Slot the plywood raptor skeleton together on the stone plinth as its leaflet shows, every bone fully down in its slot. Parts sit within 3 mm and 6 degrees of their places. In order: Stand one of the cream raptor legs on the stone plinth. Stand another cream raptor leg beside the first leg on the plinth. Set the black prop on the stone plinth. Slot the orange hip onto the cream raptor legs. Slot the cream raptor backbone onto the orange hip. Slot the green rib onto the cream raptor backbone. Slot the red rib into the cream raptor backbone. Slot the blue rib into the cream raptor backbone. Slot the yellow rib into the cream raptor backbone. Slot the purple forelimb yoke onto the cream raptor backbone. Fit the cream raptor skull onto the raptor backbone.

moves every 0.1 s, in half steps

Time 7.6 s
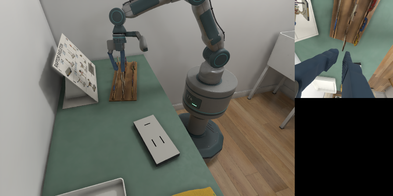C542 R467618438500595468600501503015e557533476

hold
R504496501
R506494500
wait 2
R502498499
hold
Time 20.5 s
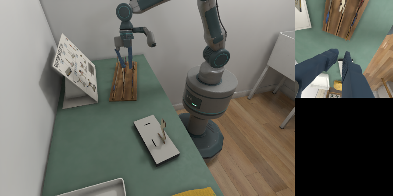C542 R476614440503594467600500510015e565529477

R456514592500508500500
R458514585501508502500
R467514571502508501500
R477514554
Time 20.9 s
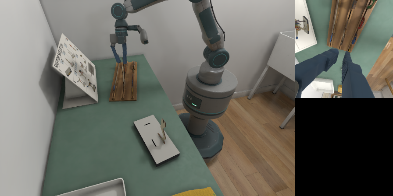C542 R468617456502594467600500505015e559532483

R488516532502504501500
R494512516
hold
R502500499
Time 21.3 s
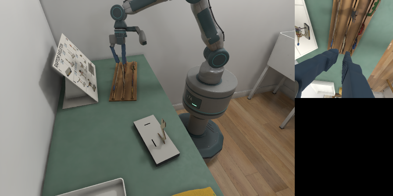C542 R466620460501595468600500503015e557533484

R504498499500500500500
hold
R502498499
R502504499
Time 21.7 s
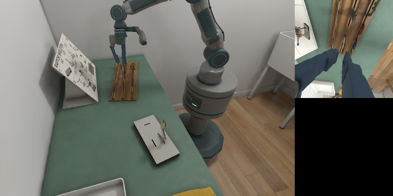C542 R466620460501595468600500503015e557533484

R501510498
R501524498
R501534498
R502540499
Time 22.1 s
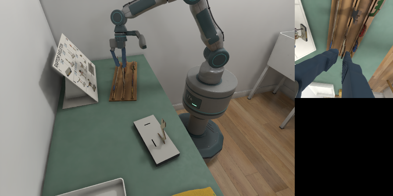C542 R466626459501595468600500503015e555534484

R502538499
R502534501
R500526500
R500516500
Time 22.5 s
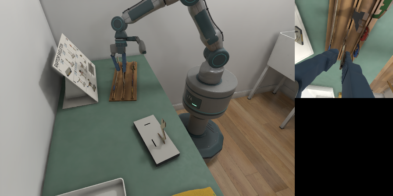C542 R465633460501595468600500503015e553535484

R500508500
R502502499
hold
hold
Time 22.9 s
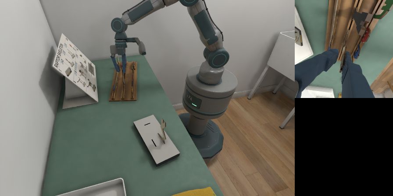C542 R465634460501595468600500503015e552536484

R504496499501500502485
hold
R502496499500500500500
hold
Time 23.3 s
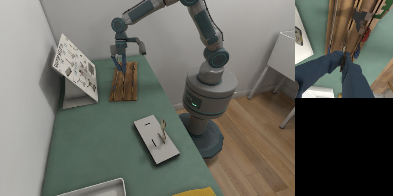C542 R465634459501595468600501503003e552536484

hold
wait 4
R504498499
R505498497
hold
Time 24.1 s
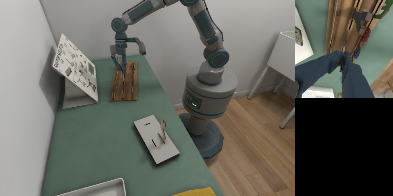C542 R465634459501595468600501503003e552536484

hold
hold
R504488499
R504476499500500500500
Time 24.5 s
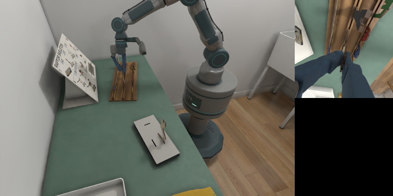C542 R465633459500595468600501503003e553535484

R502454499
R503434497500498500500
R507418488500496500500
R514412474500494500500
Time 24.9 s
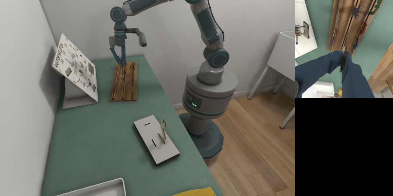C542 R466621458501595468600501505003e556533484

R524424448500492500500
R532442425500492500500
R539466411500492500500
R541480404499490502500
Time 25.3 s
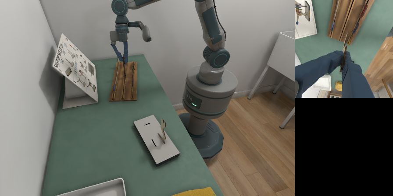C542 R472609444502595469599501510003e562530479

R542496402498490501500
R544504401498490501500
R542510402498488501500
R542510402498488501500
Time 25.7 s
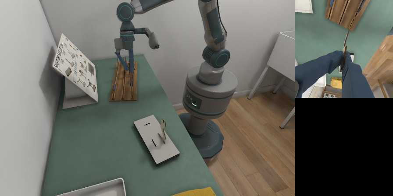C542 R480610423504595469598502518003e566529472

R542512402498488501500
R542512402498488501500
R542512402498488501500
R542512402498488501500
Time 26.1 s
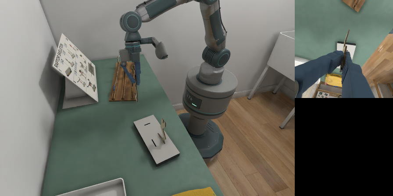C542 R490613399507595469596502528003e567530464

R542512402498490501500
R542512402498490501500
R541512404498490501500
R541514404498488501500
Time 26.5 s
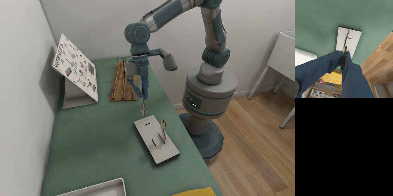C542 R499617378509595470594502535003e567533455

R541516404498490501500
R541518404498490501500
R538522409498492501500
R534526419498494501500
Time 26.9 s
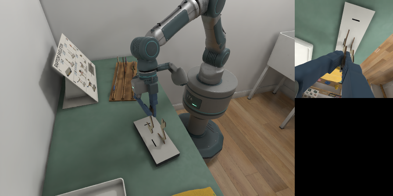C542 R507621358510595470591503541003e566538444

R527532439498494501500
R518534460
R510528483498498501500
R503518497
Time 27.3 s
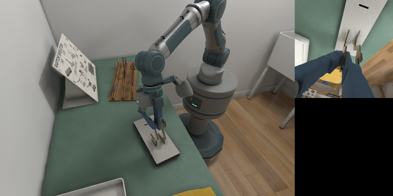C542 R510628350511595470590503544003e565542438

R501506504
hold
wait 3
R499498504
R497498505
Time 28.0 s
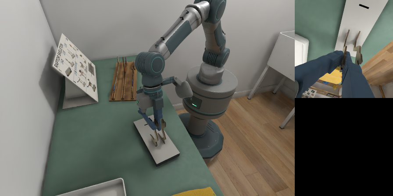C542 R510629351511595470590503543003e565542438

hold
hold
hold
R501500504
R501504504
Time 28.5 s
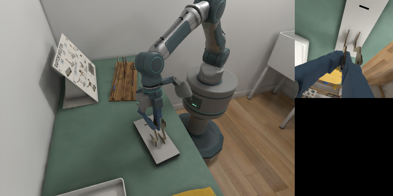C542 R510629351511595470590503543003e565542438

R501506502
R502504501
R503502503
R505502503
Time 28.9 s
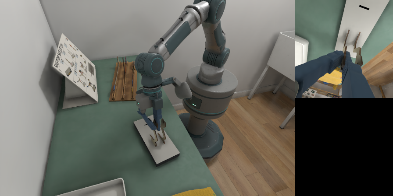C542 R510630351511595470590504543003e565542438

R507502504
R507500504
R507502504
R505502503501500498500
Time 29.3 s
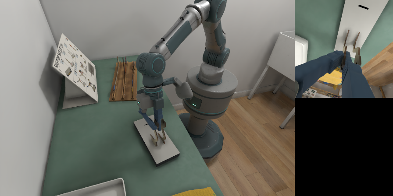C542 R510630351510595470590504543003e565542438

R502500501501500496500
R498504501502500493500
R496508501
R496510501503500495500
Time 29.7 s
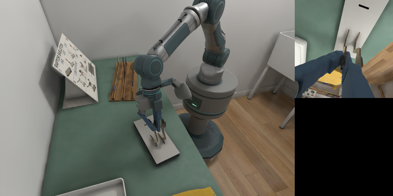C542 R510631351512595471590502543003e563544437

R498508501
R498508501
R501508502
hold
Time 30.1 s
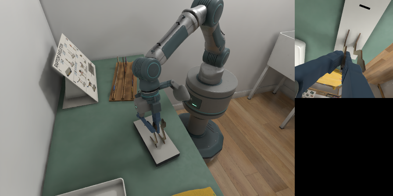C542 R509634351514595471590500543003e562545436

hold
hold
R501498502500500500500
hold
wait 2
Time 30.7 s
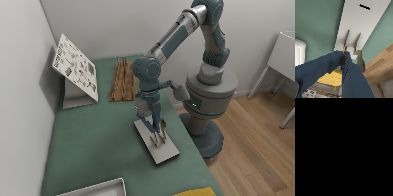C542 R509634351514595471590500543003e562545436

R501498502500500500510
R501498502500500500506
hold
hold
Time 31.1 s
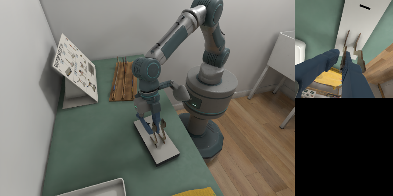C542 R509634351514595471590500543012e562545436

hold
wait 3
R503490503
R505480505
R505458505
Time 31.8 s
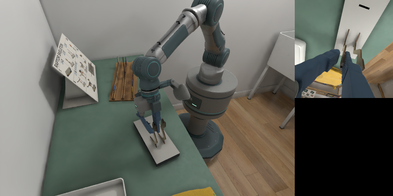C542 R509632351514595471590500543012e563544436

R503438503500500500503
R501418502
R498412507500502500500
R493420527500504500500
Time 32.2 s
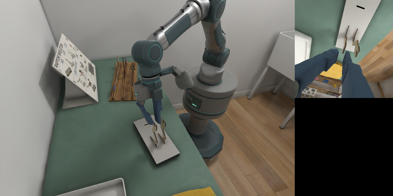C542 R510617351514595471590500543015e565541439

R486434549500504500500
R476454575500506500500
R469470593500508500500
R467484602500508500500
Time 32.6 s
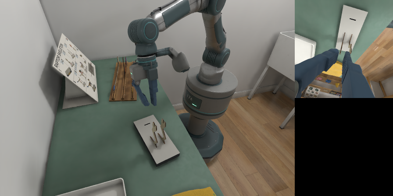C542 R505607365512595470592500539015e567536448

R467492602500508500500
R467498602500508500500
R467502604502510499500
R467506604502510499500
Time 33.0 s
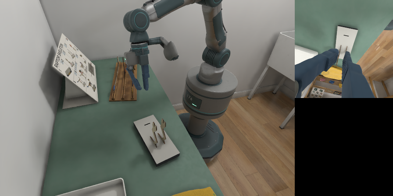C542 R498607387510595469595500533015e569531459

R467506602502510501500
R467506602502510501500
R467504602502510499500
R467506602500510500500
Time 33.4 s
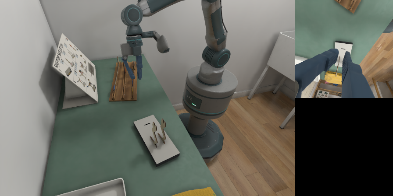C542 R491608406508595469596500526015e569528468

R467506602500510500500
R469504601502510501500
R469506601502510501500
R467506602502510501500
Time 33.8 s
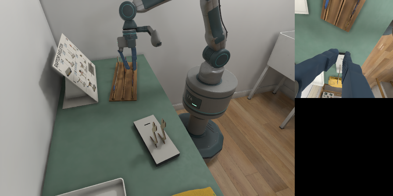C542 R483610430506594468598501518015e568527475

R467506602502510499500
R466506600502510499500
R468506599502510501500
R469506601502510501500
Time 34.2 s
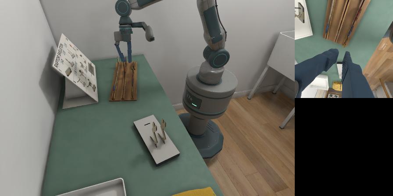C542 R475612452503595468599500511015e565528482

R470508599502508499500
R469510595500506500500
R471510588501506502500
R478512574502506501500
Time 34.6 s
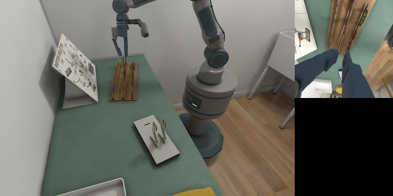C542 R469614470502594467600500507015e559531489

R484512556502504501500
R492514531
R498512515
R501506504
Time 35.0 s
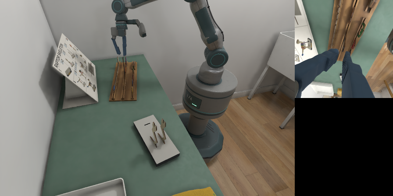C542 R465617480501595467600500504015e557533492

R502500501500502500500
hold
hold
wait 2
R503498497
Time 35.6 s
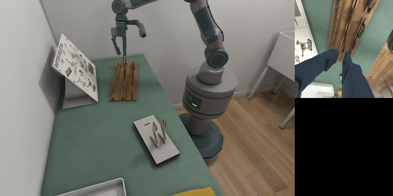C542 R465618481501595468600500504015e556533492

R505498497
R505496497
hold
hold
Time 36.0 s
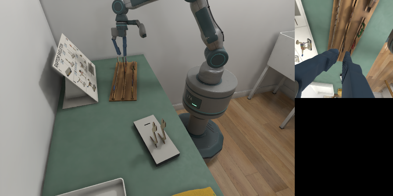C542 R466618480501595468600500503015e557533492

R502504499
R502512499
R502526499
R500534500
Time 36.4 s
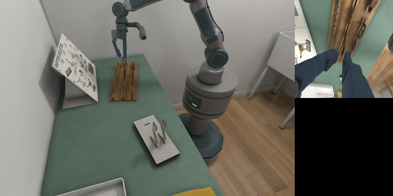C542 R466622480501595468600500504015e556533492

R500540500
R502538499
R502532499
R500526500502500501500
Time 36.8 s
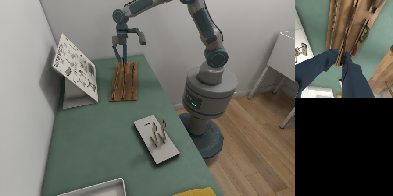C542 R465630480501595468600500504015e553535492

R500518500
R500508500
R502500499
hold
R504498499500500500485
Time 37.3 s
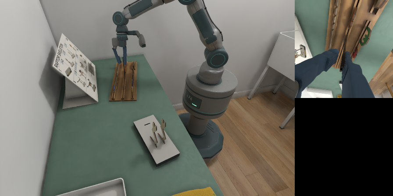C542 R465632481501595468600501504015e552536492

hold
hold
R502496499
hold
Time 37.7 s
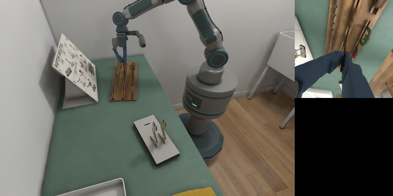C542 R465632480501595468600501504003e552536492

hold
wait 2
R504488499
R502474499
R502450499500502500500
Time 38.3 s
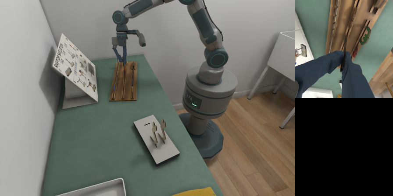C542 R465630480501595468600501504003e553535492

R503432497500506500500
R509416485500510500500
R514412467500516500500
R522424441501522502500
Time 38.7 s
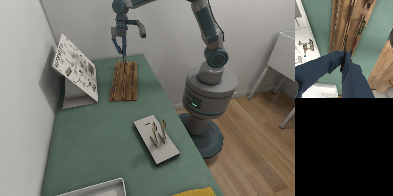C542 R466614477498595469600501496003e559531490

R528446418501526502500
R534470402500526500500
R537488397500528500500
R537500397498530501500
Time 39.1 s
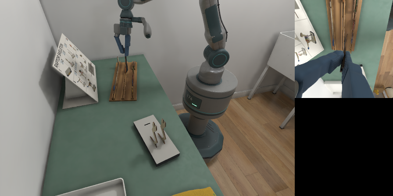C542 R471607461492595471598501479003e570526483

R537506397499532502500
R538512399499534502500
R537514397499534502500
R537512397498534501500
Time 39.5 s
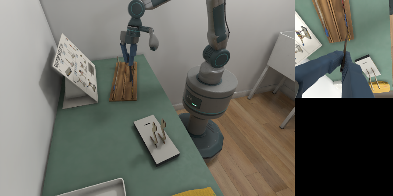C542 R479610436483595474588503452003e578523478

R537512397498534501500
R540514399498532501500
R540514399499532502500
R538514399499532502500
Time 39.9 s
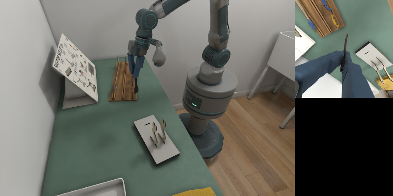C542 R486613417477595478575503434003e582523471

R537514397498532501500
R536516400498530501500
R536520402498528501500
R535522406498524501500
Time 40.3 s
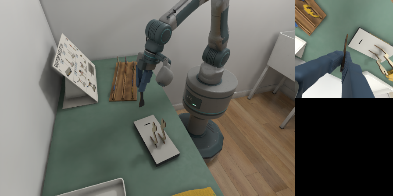C542 R493616395472595485558504419003e581526461

R533528413498522501500
R526534433498516501500
R519536454498512501500
R509528479
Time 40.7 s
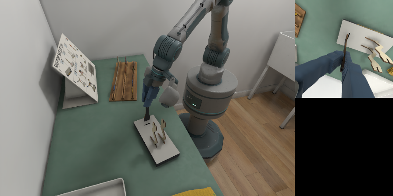C542 R500623378470595489546504411003e578530451

R503520495498502501500
hold
R501502504
hold
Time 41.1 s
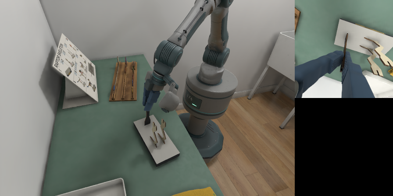C542 R500627376469595488544503410003e578530450

hold
hold
hold
R499496504
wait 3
R501500502
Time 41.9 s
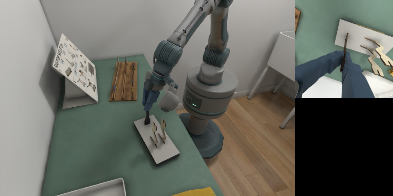C542 R500627377470595489544503410003e578530450

R501504502501500502500
R501506502
R501504502
R501502502
R500502500
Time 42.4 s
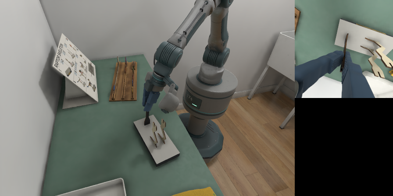C542 R500628377469594489544504410003e577530450

R501502498
R503500497
R503500497
hold
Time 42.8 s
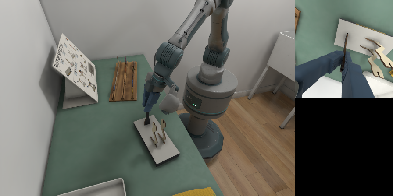C542 R500628376469594490544505410003e577531449

R502502499496500499500
R499506504
R498508509493502498500
R496512509
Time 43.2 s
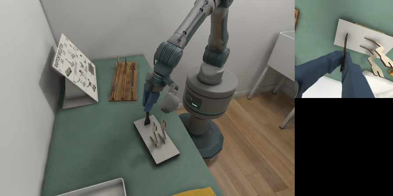C542 R500628376469594487543502410003e577530450

R498514509496500499500
hold
hold
hold
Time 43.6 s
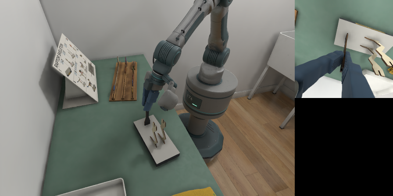C542 R500628377470594485544500410003e577530451

R501506504504500499500
R503500503506500500500
R502498501506500500500
R502496501507500502500
